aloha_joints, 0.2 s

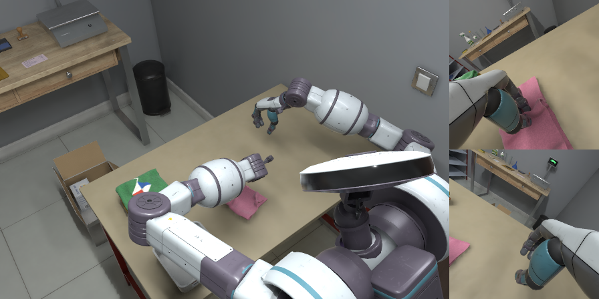R joints 68 55 -30 105 54 -73 29, 779 -355 168, 3 10 -99, 100 6 4, 35, tips 22 30 153, 30 86 154, 6 86 155. L joints 112 15 -108 102 43 -81 108, 705 -120 30, 2 -1 -100, -99 -17 -1, 4, tips 22 -40 154, 30 -65 155, 6 -65 155. Torso joints 438. Base. Camera -140 536 1307, 57 -42 -70, -63 -77 -5
[1.959, 0.260, -1.880, 1.774, 0.754, -1.412, 1.884, 0.04, 0.022, -0.040, 0.154, 0.030, -0.065, 0.155, 0.006, -0.065, 0.155, 1.183, 0.963, -0.529, 1.826, 0.943, -1.279, 0.509, 0.30, 0.022, 0.030, 0.153, 0.030, 0.086, 0.154, 0.006, 0.086, 0.155, 0.438, 0.000, 0.000, 0.000]

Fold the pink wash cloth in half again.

[1.982, 0.262, -1.878, 1.784, 0.775, -1.416, 1.884, 0.00, 0.023, -0.058, 0.149, 0.029, -0.055, 0.151, 0.006, -0.059, 0.152, 1.185, 0.963, -0.528, 1.827, 0.944, -1.280, 0.509, 0.30, 0.022, 0.030, 0.153, 0.030, 0.086, 0.154, 0.006, 0.086, 0.154, 0.438, 0.000, 0.000, 0.000]
